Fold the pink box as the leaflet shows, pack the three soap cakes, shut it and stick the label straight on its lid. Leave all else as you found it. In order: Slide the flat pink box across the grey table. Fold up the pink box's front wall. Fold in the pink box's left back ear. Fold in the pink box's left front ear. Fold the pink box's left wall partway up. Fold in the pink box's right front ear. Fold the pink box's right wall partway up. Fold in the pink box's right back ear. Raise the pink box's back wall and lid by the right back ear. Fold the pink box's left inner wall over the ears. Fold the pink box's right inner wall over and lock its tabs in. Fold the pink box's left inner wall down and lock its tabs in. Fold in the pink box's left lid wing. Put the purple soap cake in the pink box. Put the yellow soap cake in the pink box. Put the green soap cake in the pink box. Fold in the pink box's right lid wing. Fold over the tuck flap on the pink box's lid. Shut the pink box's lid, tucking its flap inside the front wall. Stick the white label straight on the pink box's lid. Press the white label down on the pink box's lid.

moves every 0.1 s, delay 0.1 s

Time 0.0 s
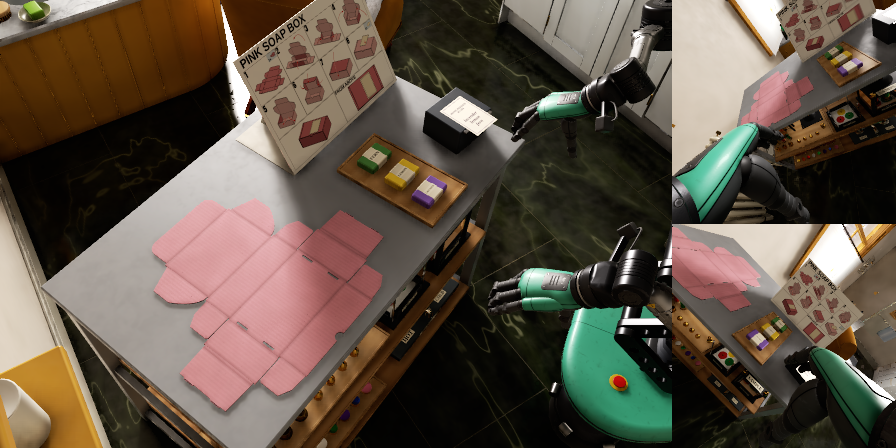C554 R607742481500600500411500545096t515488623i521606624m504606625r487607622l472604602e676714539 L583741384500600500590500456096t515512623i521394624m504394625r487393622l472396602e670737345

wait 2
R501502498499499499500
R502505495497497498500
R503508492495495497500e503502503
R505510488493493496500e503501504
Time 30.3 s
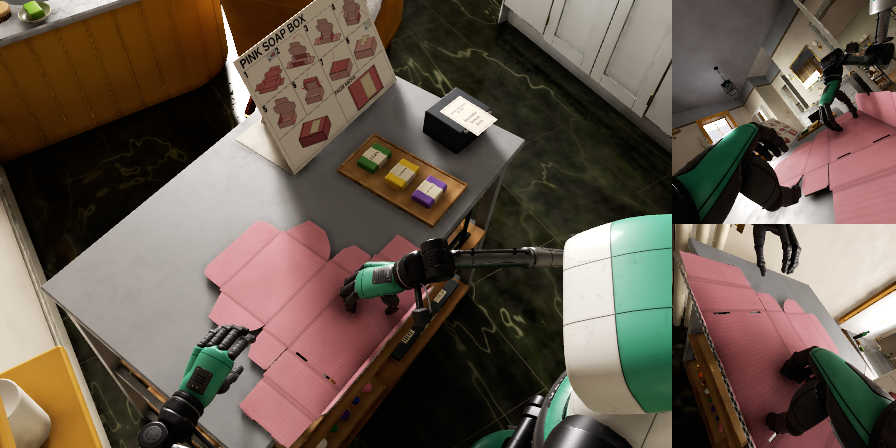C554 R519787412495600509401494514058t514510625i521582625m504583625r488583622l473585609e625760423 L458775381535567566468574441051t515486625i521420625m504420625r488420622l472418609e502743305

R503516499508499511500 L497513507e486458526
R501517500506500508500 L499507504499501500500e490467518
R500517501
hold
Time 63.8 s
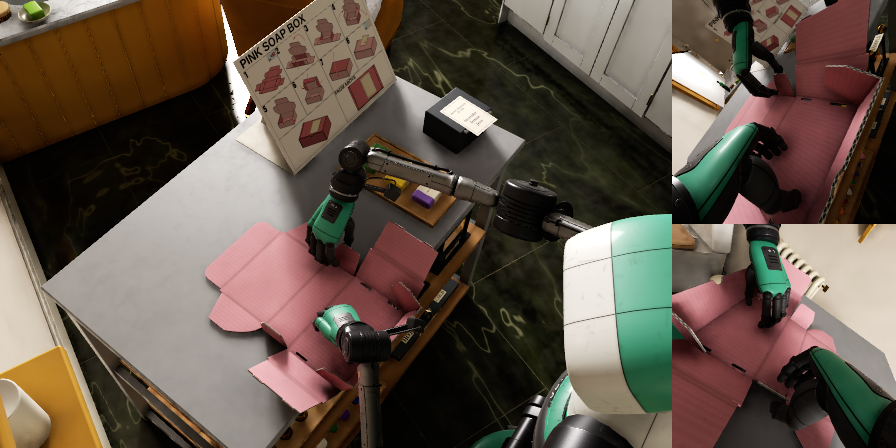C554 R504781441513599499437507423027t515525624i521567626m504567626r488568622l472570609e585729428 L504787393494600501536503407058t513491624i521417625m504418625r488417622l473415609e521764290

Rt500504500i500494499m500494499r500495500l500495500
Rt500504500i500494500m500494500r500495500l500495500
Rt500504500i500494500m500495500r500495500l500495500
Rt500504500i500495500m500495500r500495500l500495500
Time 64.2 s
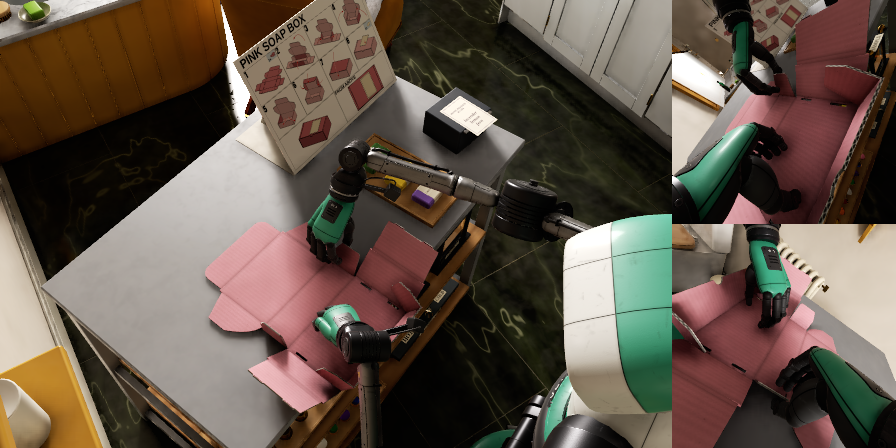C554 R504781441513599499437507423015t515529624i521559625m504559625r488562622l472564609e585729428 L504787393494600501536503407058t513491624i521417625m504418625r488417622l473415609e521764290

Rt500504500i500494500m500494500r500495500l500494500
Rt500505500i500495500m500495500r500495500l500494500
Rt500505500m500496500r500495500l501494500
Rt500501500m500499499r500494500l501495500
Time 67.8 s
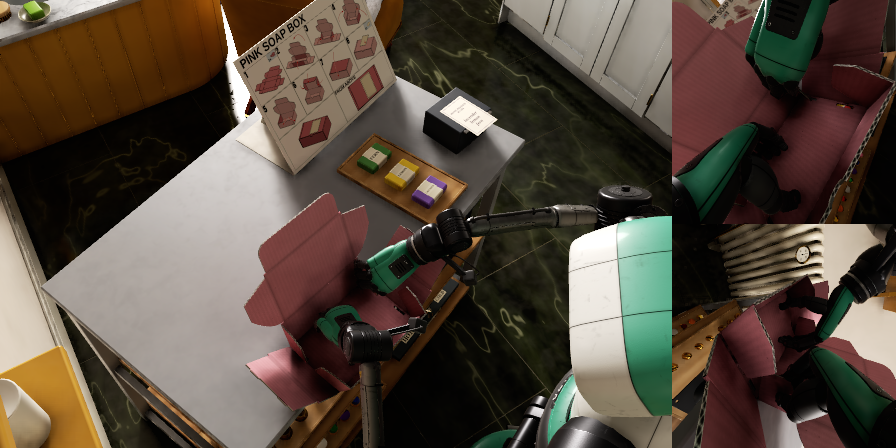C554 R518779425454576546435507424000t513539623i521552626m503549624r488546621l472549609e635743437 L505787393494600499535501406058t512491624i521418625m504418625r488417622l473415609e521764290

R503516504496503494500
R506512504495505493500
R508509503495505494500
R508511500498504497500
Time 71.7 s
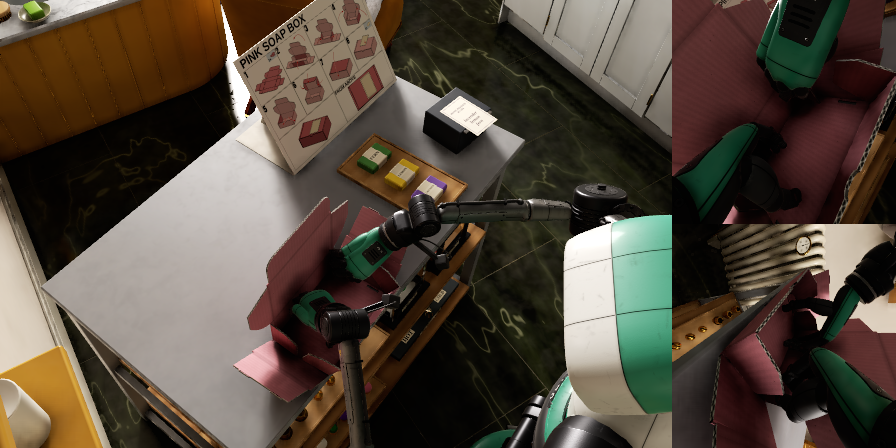C554 R506781433453577544438507422000t514539623i521551626m503549624r487546621l473549609e624743438 L494786400495600499545501411077t513499625i521407625m504407625r487404622l473408608e519762299

L503466494505503501500t502511498r500491500l499490495
L501453491507506501500t501502500i500496499r500498500
L494452482508508501500r500503501
L486458473508509500500
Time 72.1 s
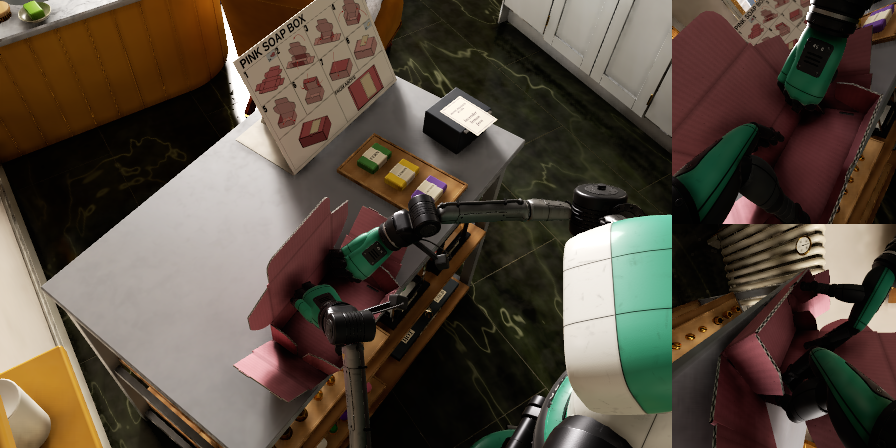C554 R506781433453577544438507422000t514539623i521551626m503549624r487546621l473549609e624743437 L495770396493599508540510409096t515515622i521396625m504394625r487392621l472397603e516760293

L475470461508509497500
L466480451508509495500
L462485446508510495500
L462488445507510495500
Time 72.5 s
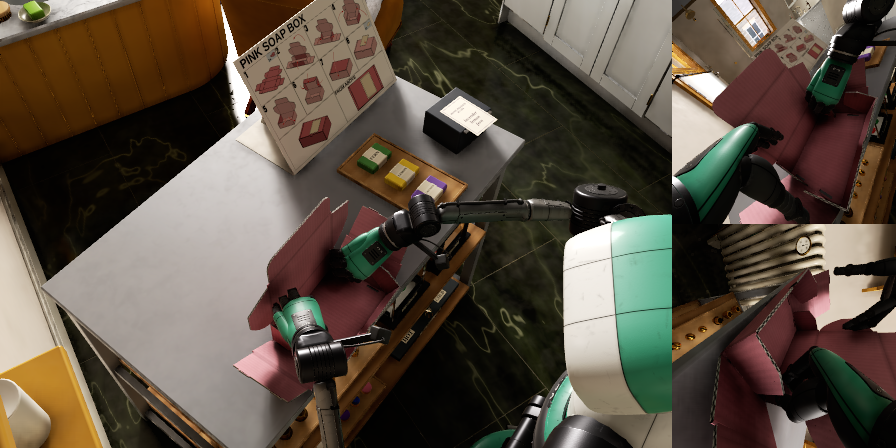C554 R506781433453577544438507422000t514539623i521551626m503549624r487546621l473549609e624743437 L487758381496598520530520407096t515512623i521394624m504394625r487393622l472397603e513758279

L463498446507510493500
L464509447508510491500e511497470
R499513504 L468521453508510489500
R499510504 L474529462507509489500
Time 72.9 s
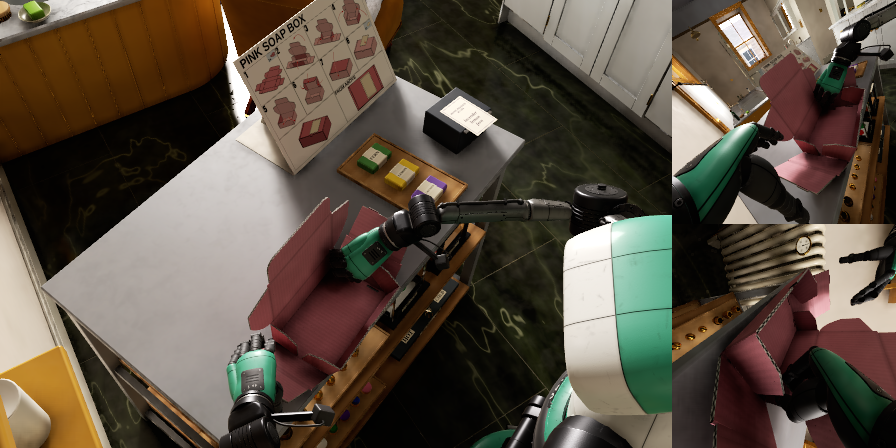C554 R506781433453577544438507422000t514539623i521551626m503549624r487546621l473549609e624743438 L471756355511594533516531406096t515512623i521394624m504394625r487393622l472397603e517754260

R498504505 L482532476505506491500
R498499504499500498500 L490530488503503494500
R498496503 L495523495502502496500
R499495502 L497516497501501497500
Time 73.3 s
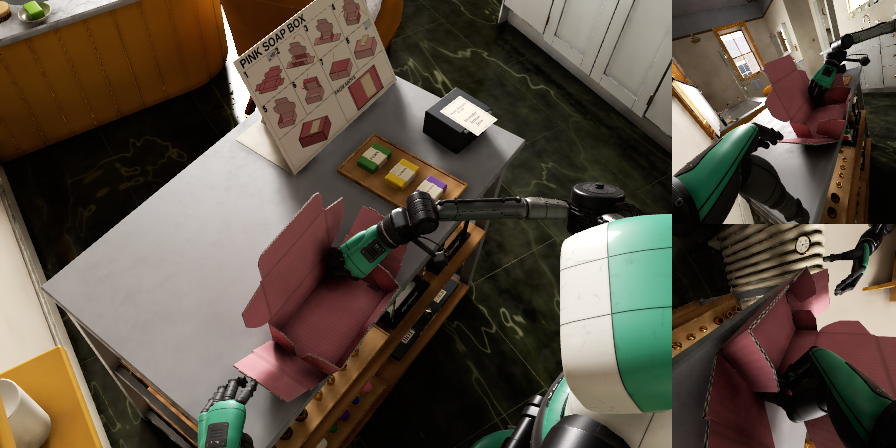C554 R505780434454578543438507422000t514539623i521551626m503549625r487547621l472549609e623742438 L465768346524589539513537408096t515512623i521394624m504394625r487393622l472397603e520757260

R500496500 L498509498
Rm502491494
hold
hold
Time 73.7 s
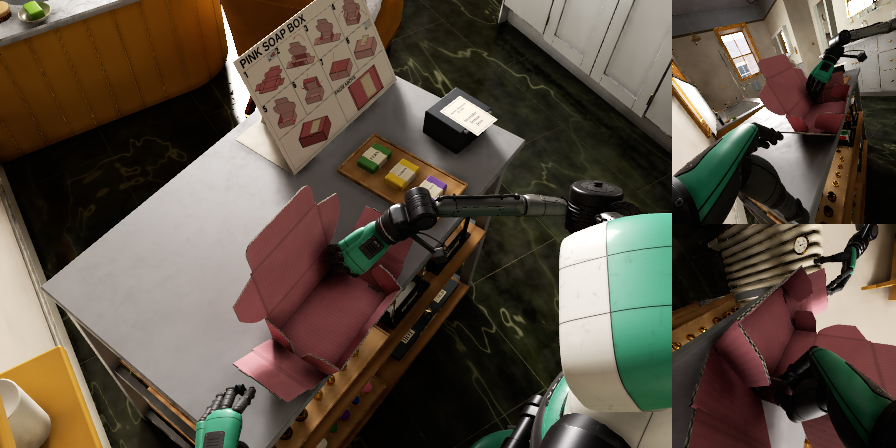C554 R505778434455578543438507422000t514539623i521551626m504550625r487547621l472549609e623742438 L464771346526588540513537408096t515512623i521394624m504394625r487393622l472397603e520757260

hold
hold
R501500500 L501500500
R502499499 L502499499
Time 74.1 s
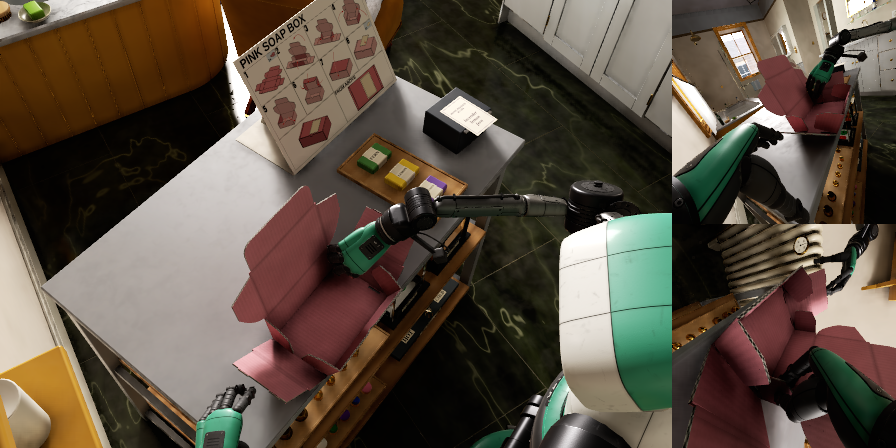C554 R505778434455578543438507422000t515539623i522551626m508550625r487547621l472549609e623742438 L464771346526588539513537408096t515512623i521394624m504394625r487393622l472397603e520757260

R502499499t504533483i497479490m497490494r502494497
hold
hold
Ri497478489m503492495
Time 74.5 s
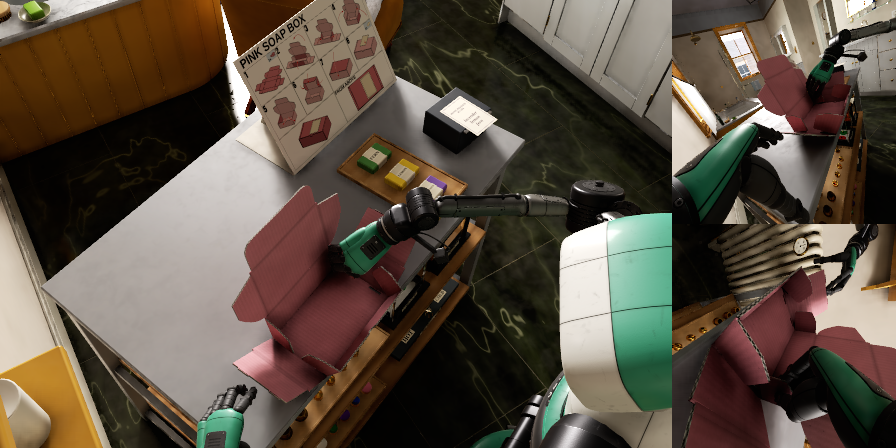C554 R506778434455578543438507422000t515539623i522552626m502549624r488547621l472549609e623742438 L465771345526588539513537408096t515512623i521394624m504394625r487393622l472397603e520757260

L499502500
L498509500500502499500
L498516501500503498500
L498521504499503498500
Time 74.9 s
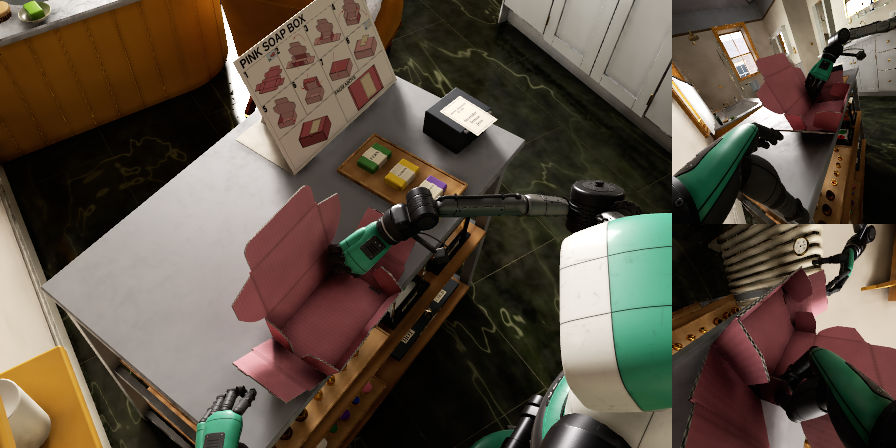C554 R506778434455578543438507422000t515539623i521552626m504550625r488547621l472549609e623742438 L464774345528588539511537408096t515512623i521394624m504394625r487393622l472397603e519758261

L500520508499503499500
L507512513
L513502518502500502500
L514494518506499506500
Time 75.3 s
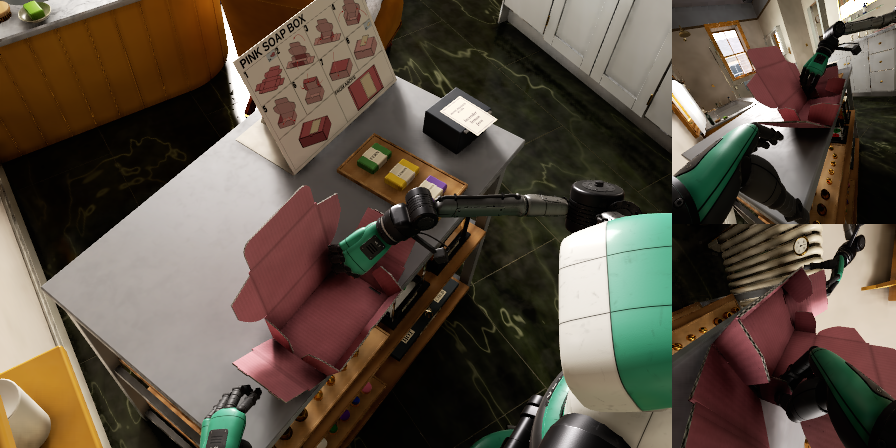C554 R505778434455578543438507422000t515539623i521552626m504550625r488547622l472549609e623742438 L466780350530588537509536407096t515512623i521394624m504394625r487393622l472397603e519759264

L512489516508499509500
L513487517508497511500
L515487519507496511500
L517487520505495508500
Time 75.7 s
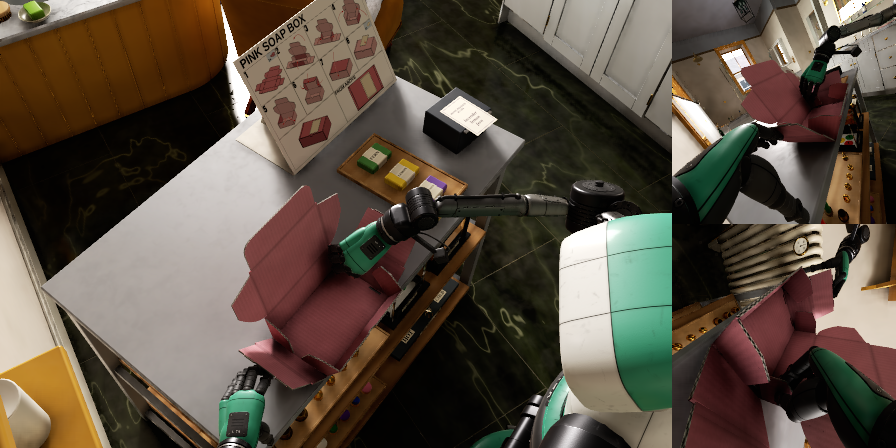C554 R506778434455578543438507422000t515539623i521552626m504550625r488547622l472549609e623742438 L472775359514586548506548412096t515512623i521395624m504394625r487393622l472397603e526763264

L517488519502495506500
L516490517501496504500
L512493513501497502500i501499500
L507496507
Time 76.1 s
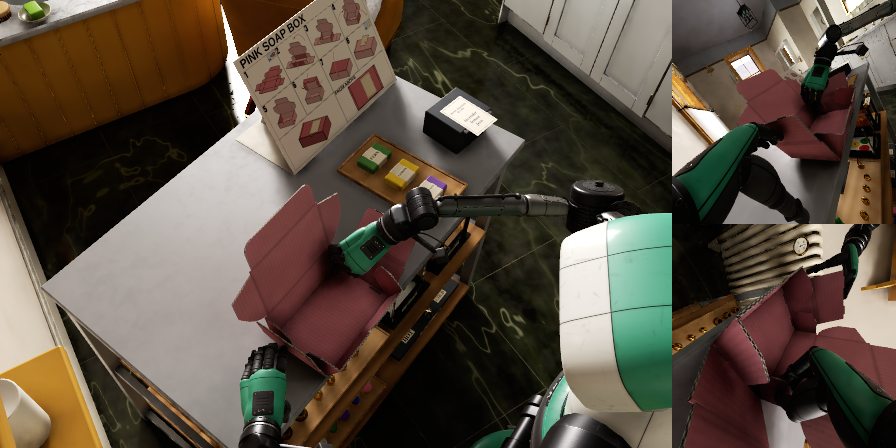C554 R506778434455578543438507422000t515539623i521552626m504550625r488547621l472549609e623742438 L478770366506586551509550414096t515512623i521395624m504394625r487393622l472397603e530765264

L502498502
L500499500500500500500i501498499
L500500500
Li500497499
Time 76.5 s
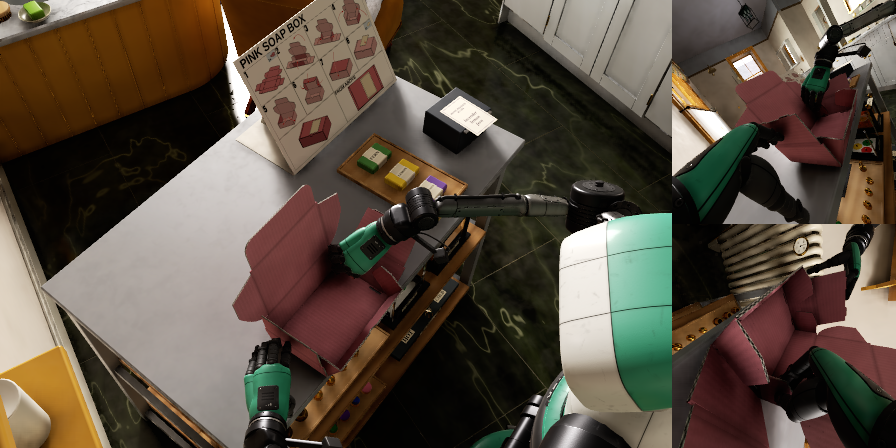C554 R506778434455578543438507422000t515539623i521552626m504550625r488547621l472549609e623742438 L478770367505586551509550414096t515512623i521397625m504394625r487393622l472397603e530765264

Li500495498
Li500494498
hold
Li501495498
hold
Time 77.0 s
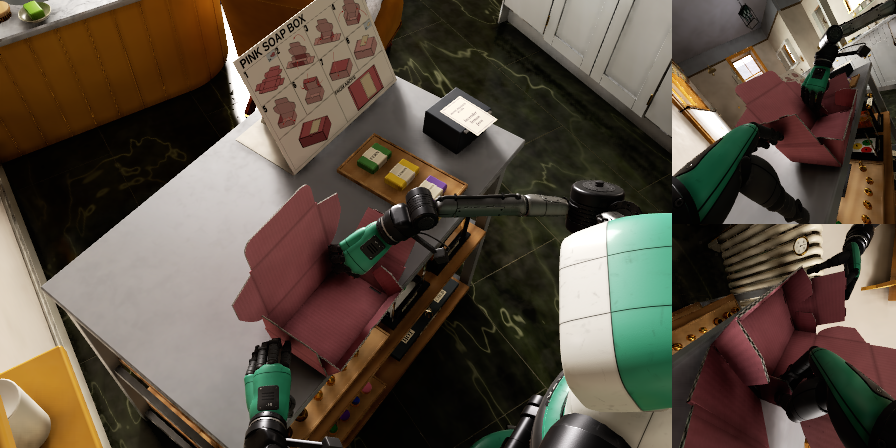C554 R506778434455578543438507422000t515539623i521552626m504550625r488547621l472549609e623742438 L478770367505586551509550414096t515512623i521393624m504394625r487393622l472397603e530765264

L503499504499499500500
L508498509499497500500
R501501500t504532483i498479489m501491494r501493496 L513497514498495500500i500497499
R501503500 L517497517497494499500
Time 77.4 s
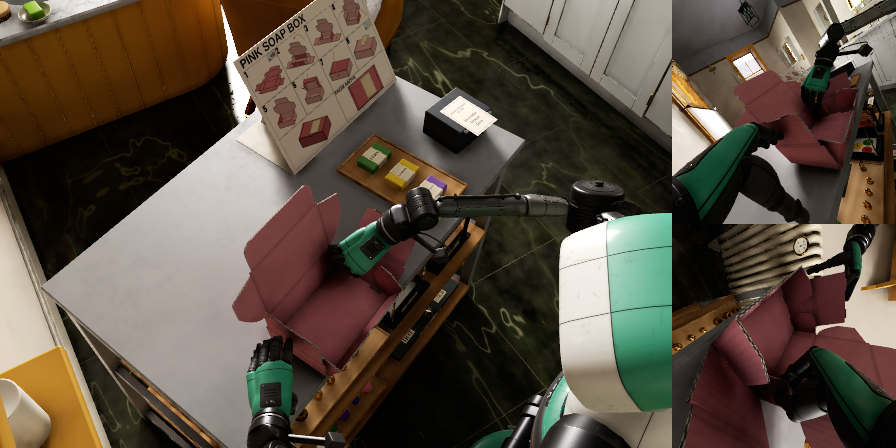C554 R506778434455578543438507422000t515539623i521552626m504550625r488547621l472549609e623742438 L479770368505586550511549414096t515512623i521394624m504394625r487393622l472397603e530766264

R501508500 L519499516498493497500
R502514500i498479490m498490494 L519501514500491496500
R503518500 L518503512500489494500
R502520502 L515503511501488493500
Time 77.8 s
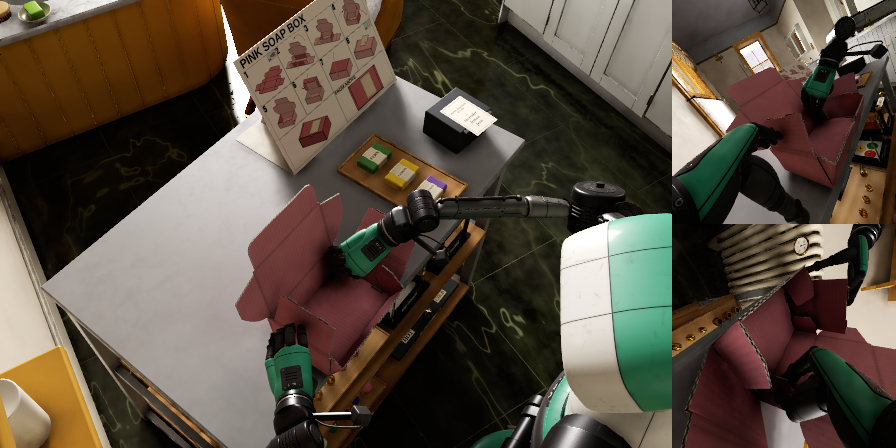C554 R506780433454577543438507422000t514539623i521552626m504549624r488546620l472549609e624743438 L488770375502588548524546415096t515512623i520393624m504394625r487393622l472397603e536769267

R501519503t506532483i497477489m502492496r501498499 L512503510501487493500i502499500
L510504509501486492500
L509504508501485492500i502500500
L507503508501485492500
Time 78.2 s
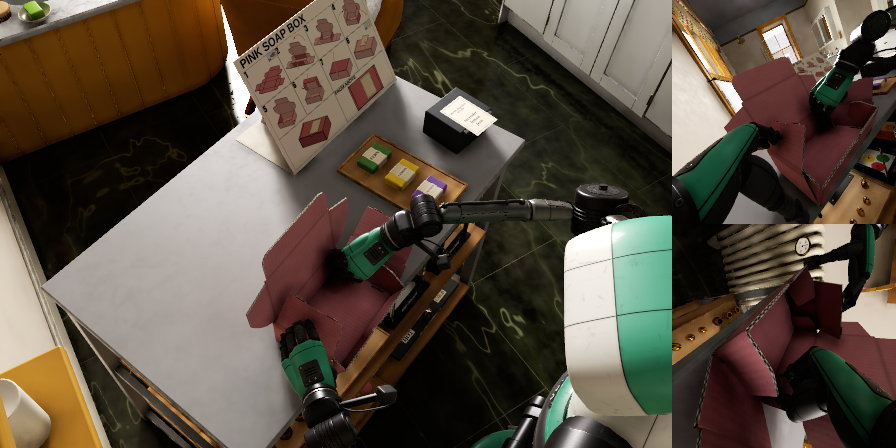C554 R507780432453577544438507422000t514539623i522553626m503549624r489546620l472549609e625743438 L494770378502586551546544423096t515512623i520393624m504394625r487393622l472397603e546774271

L505503509501485492500i502501500
L504503509501485492500e520505513
L503503509501485492500i502500500e514502509
R499517505 L502504509501485492500e511502509
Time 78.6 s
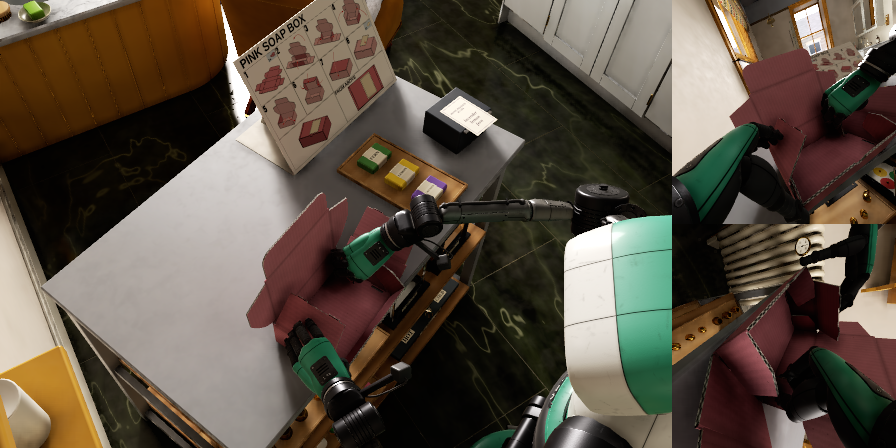C554 R507780432453576544438507422000t514539623i522553626m503549624r489546620l472549609e625743437 L496770381500584554567540438096t515513623i522394624m504394625r487393622l472397603e556776277

L501506508499489492500e504502508
L499508506497495493500i500501500e495501506
L497507505497498495500e492500503
L497507503e495500501
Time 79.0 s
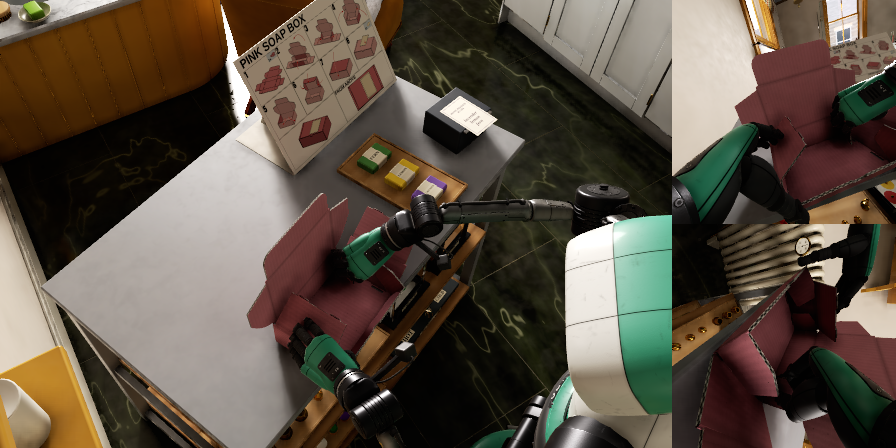C554 R507780432453576544438506422000t514539623i522553626m503549624r489546620l472549609e625743437 L498771383500584554578533448096t515513623i523393623m504394625r487393622l472397603e556776279

Li498503501e498500501
L498506502498501499500
Li498505501
Li498507502
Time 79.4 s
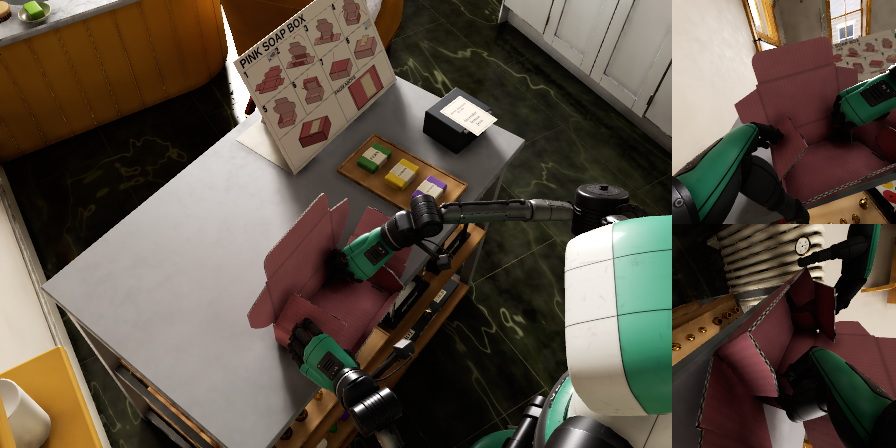C554 R507780432453577544438506422000t514540622i522553626m503549624r489546620l472549609e625743438 L498771383500584554579533448096t515513623i522393623m504393625r487393622l472397603e556776279

Li497509503m500501501
Li497512504
Li498512503
hold
